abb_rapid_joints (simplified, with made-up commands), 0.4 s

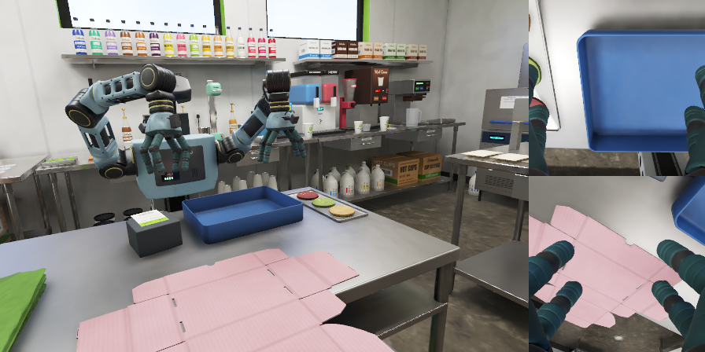R joints 142 13 -124 66 -49 88 97, 546 -102 239, 24 -3 -97, -52 84 -16, 60, tips 19 -39 131, 19 37 132, -19 37 132, -19 -37 132. L joints 142 31 -128 70 -50 99 -61, 517 242 223, 4 1 -100, 2 -100 -1, 112, tips 19 66 131, 19 -66 131, -19 -66 131, -19 66 131. Torso joints 569. Base. Camera 1343 -209 390, -88 41 -24, 43 90 -5
T_ROB_R: MoveAbsJ [141.9,13.0,-124.2,65.8,-48.7,87.9,97.3], v10, fine, tool0;
T_ROB_R: g_MoveTo 60.4;
T_ROB_R: Set_thumb [18.6,-39.1,131.3];
T_ROB_R: Set_index [18.6,37.5,131.6];
T_ROB_R: Set_middle [-18.6,37.5,131.6];
T_ROB_R: Set_ring [-18.6,-37.5,131.6];
T_ROB_L: MoveAbsJ [142.2,31.2,-127.8,70.0,-49.9,98.8,-61.1], v10, fine, tool0;
T_ROB_L: g_MoveTo 111.7;
T_ROB_L: Set_thumb [18.6,66.1,131.1];
T_ROB_L: Set_index [18.6,-66.1,131.0];
T_ROB_L: Set_middle [-18.6,-66.1,131.0];
T_ROB_L: Set_ring [-18.6,66.1,131.0];
Set_torso [569.0];
Set_base [0.0,0.0,0.0];

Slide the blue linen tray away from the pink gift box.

T_ROB_R: MoveAbsJ [140.2,21.3,-124.1,74.3,-57.9,76.3,79.4], v150, fine, tool0;
T_ROB_R: g_MoveTo 69.7;
T_ROB_R: Set_thumb [18.6,-43.2,131.3];
T_ROB_R: Set_index [18.6,43.1,131.5];
T_ROB_R: Set_middle [-18.6,43.1,131.5];
T_ROB_R: Set_ring [-18.6,-43.1,131.5];
T_ROB_L: MoveAbsJ [131.0,22.3,-124.1,66.0,-52.4,89.6,-54.8], v300, fine, tool0;
Set_base [-0.1,-0.1,0.0];
